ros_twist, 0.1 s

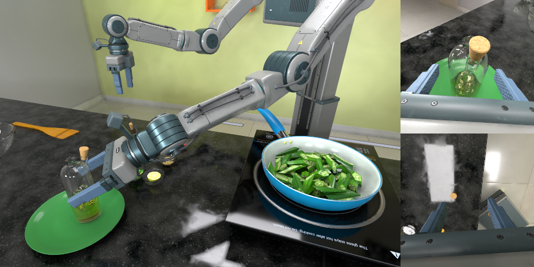R 753 -122 150, 0 -1 -100, -61 -79 0, 67. L 927 324 96, 89 -16 -42, -17 -99 0, 93. Camera 861 798 431, -36 -80 -48, -91 41 -2

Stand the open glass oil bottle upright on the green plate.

right_twist: {linear: {x: 0.000, y: 0.000, z: 0.000}, angular: {x: 0.00, y: 0.00, z: 0.00}}
right_gripper: {position: 0.067}
left_twist: {linear: {x: -0.133, y: 0.020, z: 0.071}, angular: {x: -0.04, y: 0.00, z: 0.00}}
left_gripper: {position: 0.102}
